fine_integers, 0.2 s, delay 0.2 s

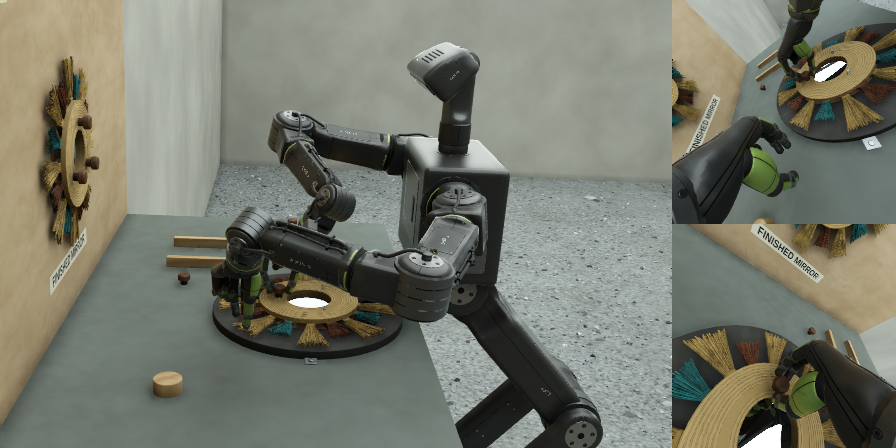R 367 47 904, 1 0 -100, 94 -34 1, 23, tips 13 27 124, 25 64 126, 5 65 126, -10 43 56, -22 42 51. L 431 277 943, 0 0 -100, -26 96 0, 34, tips 15 -22 125, 24 -71 125, 6 -71 125, -10 -40 66, -21 -39 60. Base. Camera 382 1677 1580, -7 -95 -31, -100 6 6
36711,4748,90404,25680,18067,155,2252,1277,2706,12438,2467,6429,12630,534,6488,12585,-1001,4320,5575,-2187,4170,5066,43147,27741,94261,4194,-31092,57,3391,1487,-2223,12469,2356,-7125,12521,645,-7102,12536,-978,-4007,6604,-2140,-3913,5967,0,0,0

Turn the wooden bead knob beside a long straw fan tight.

36646,4605,90359,15617,27246,-53,3569,1506,2246,12425,2362,7147,12515,641,7310,12462,-996,4074,6339,-2091,3949,5712,43131,27689,94268,4195,-31091,42,3396,1503,-2228,12471,2377,-7071,12523,649,-7121,12542,-980,-4006,6613,-2119,-3918,5996,-1,1,0
